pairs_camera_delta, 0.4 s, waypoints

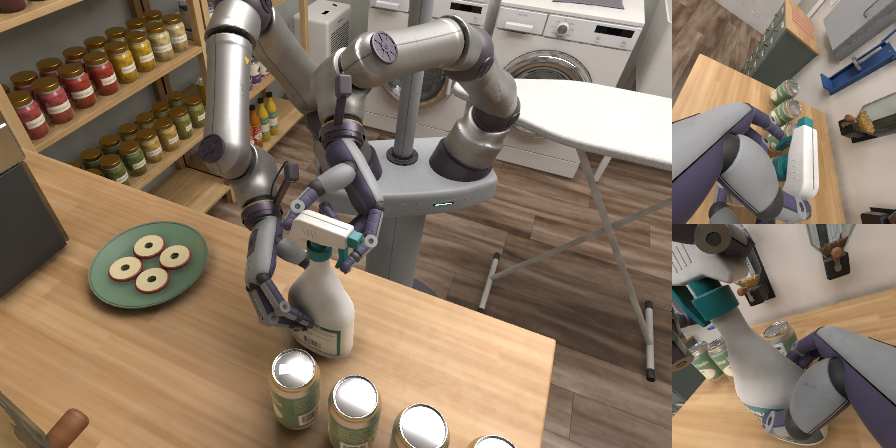R -33 121 687, 73 68 9, -49 60 -63, 50, tips 17 17 137, 25 83 138, 6 84 138, -15 82 134. L -19 25 591, -56 76 -33, -79 -61 -5, 43, tips 17 -3 137, 26 -94 139, 5 -32 87, -11 -28 77. Camera 653, 1 -72 -69

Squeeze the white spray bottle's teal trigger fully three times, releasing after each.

R: position x=-1 y=+0 z=+0 rotation rx=+0.1 ry=+0.1 rz=+0.0 grip=-15 thumb thumb_x=+1 thumb_y=+21 thumb_z=-3 index index_x=-1 index_y=-11 index_z=-1 middle middle_x=+0 middle_y=-7 middle_z=-1 ring ring_x=+0 ring_y=-4 ring_z=-1 | L: position x=+1 y=+0 z=+0 rotation rx=-0.3 ry=+0.3 rz=-0.4 grip=-7 thumb thumb_x=+1 thumb_y=+3 thumb_z=+1 index index_x=+0 index_y=-4 index_z=+1 middle middle_x=+0 middle_y=-1 middle_z=+3 ring ring_x=+0 ring_y=-1 ring_z=+3
